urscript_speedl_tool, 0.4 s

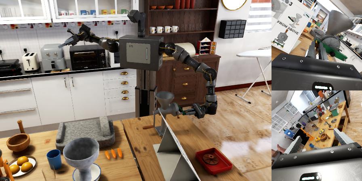R -584 312 1622, -54 21 -81, -70 41 58, 110. L 358 745 1273, -97 0 -26, -24 -32 92, 13. Base. Camera 926, 0 41 91, 100 1 0

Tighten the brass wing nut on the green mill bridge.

speedl(in_tool([0.000, 0.000, 0.000, 0.00, 0.00, 0.00]), a=5) # right
rq_move(0) # right
speedl(in_tool([0.000, 0.000, 0.000, 0.00, 0.01, 0.00]), a=5) # left
rq_move(176) # left
set_base([0.000, 0.000, 0.000])
